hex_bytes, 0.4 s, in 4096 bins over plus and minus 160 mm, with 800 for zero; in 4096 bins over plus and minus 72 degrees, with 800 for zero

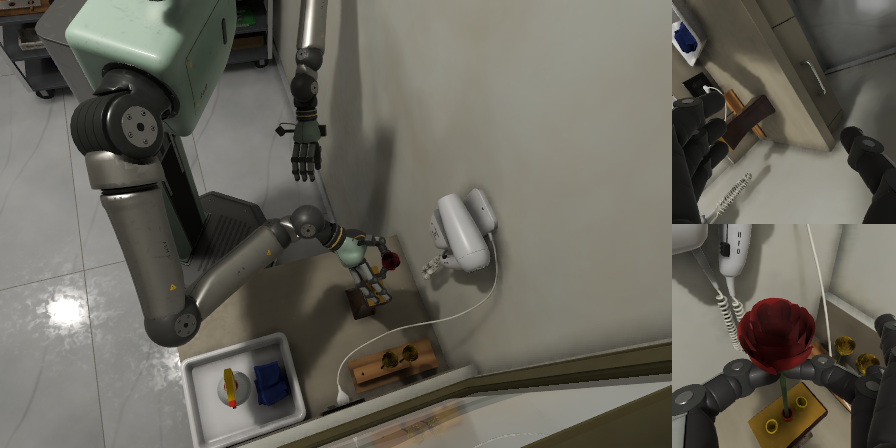R 264 982 324, 87 40 -29, -30 -6 -95, 0, tips 0 -11 129, 23 78 145, 0 6 130, -23 78 145. L 84 1122 663, 16 71 -69, 39 60 70, 94, tips 0 57 145, 23 -55 147, 0 -55 147, -23 -55 146. Base. Camera 2064, 13 91 40, 99 -14 0

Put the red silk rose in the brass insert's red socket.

779805839800800800FFF8008008008008008008008008008008008008008008008008008003E2800800800800800800800800800800800800800800800
